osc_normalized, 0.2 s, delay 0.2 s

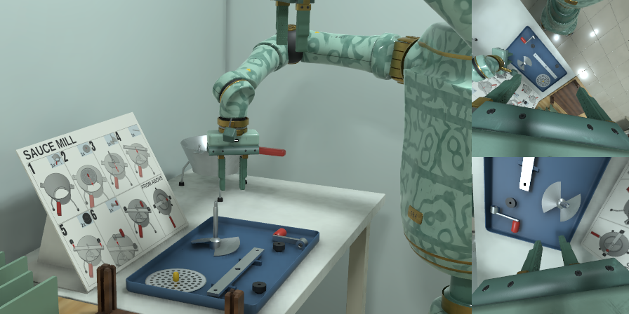R 465 -261 132, 0 0 -100, 100 -9 0, 34. L 410 -35 472, 0 0 -100, 0 100 0, 110. Base. Camera 841 1307 612, -23 -94 -25, -97 23 1

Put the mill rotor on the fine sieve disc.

[0.122, 0.128, 0.017, 0.000, 0.000, 0.000, 0.39, 0.000, 0.000, 0.000, 0.000, 0.000, 0.000, -1.00, 0.000, 0.000, 0.000]
